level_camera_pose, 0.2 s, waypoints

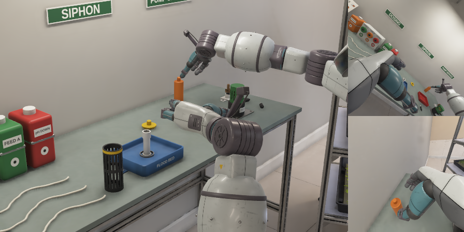R 70 593 2057, -51 79 33, 54 0 84, 77, tips 21 10 153, 30 107 154, 6 107 154. L 67 448 1201, 19 23 95, 98 5 -21, 119, tips 21 14 152, 30 -130 154, 6 -130 154. Base. Camera 747, 0 36 93, 100 0 0
R517648764449579533554500584077t500500500i500500500m500500500 L517612550519523595598505479119t500500500i500500500m500500500 B500500500

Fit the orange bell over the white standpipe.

R515652765449579534555500583065t500507500i500494500m500495500
